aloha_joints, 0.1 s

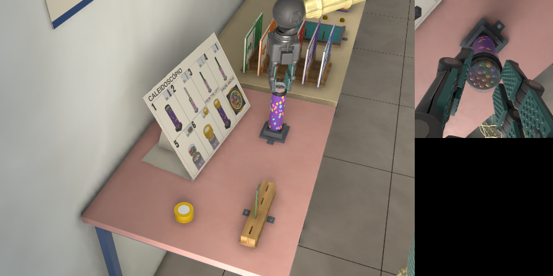R joints 158 61 28 117 -65 -81 106, 601 -409 201, 0 0 -100, -93 -36 0, 35. Torso joints 492. Camera 460 725 964, 24 -71 -66, -95 -31 -1
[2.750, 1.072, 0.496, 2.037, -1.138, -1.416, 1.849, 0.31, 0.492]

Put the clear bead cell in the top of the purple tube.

[2.747, 1.074, 0.491, 2.040, -1.143, -1.409, 1.849, 0.28, 0.492]
